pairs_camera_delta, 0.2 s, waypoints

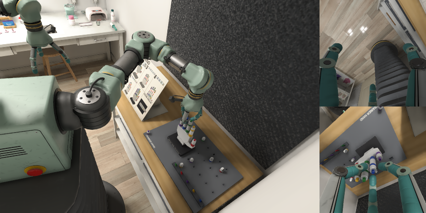R 130 56 815, -9 68 73, 54 -58 61, 29, tips 0 -22 146, 20 11 146, -19 11 146. L -517 -209 803, -11 69 71, 96 -12 26, 142, tips 0 82 147, 71 -41 147, -71 -41 147. Base. Camera 820, 11 -69 -71

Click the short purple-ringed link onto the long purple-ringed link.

R: position x=-16 y=-29 z=-30 rotation rx=+0.1 ry=-0.3 rz=+0.3 grip=+14 thumb thumb_x=+0 thumb_y=-6 thumb_z=+0 index index_x=+6 index_y=+3 index_z=+1 middle middle_x=-7 middle_y=+4 middle_z=+0 | L: position x=+0 y=+0 z=+0 rotation rx=+0.1 ry=+0.1 rz=+0.0 | base forward=+0 left=+0 turn_left=+0.1
